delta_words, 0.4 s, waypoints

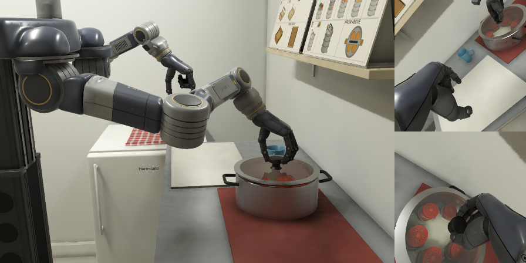R 209 350 1050, 0 100 0, 99 0 -13, 33, tips 15 23 124, 21 71 125, 4 72 125, -12 65 122, -28 67 109. L -59 218 1342, 0 100 0, -99 0 13, 36, tips 15 -12 125, 15 -81 126, 6 -43 74, -10 -40 66, -21 -39 60. Base. Camera 490, -1 25 97, 100 2 0

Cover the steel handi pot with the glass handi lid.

R down 9 tipaway 0 close 15t501527491i500483495m501490497r500500500l500500500 L right 0 open 1t500501500i500500500m500500499r500500500l500500500 B500500500
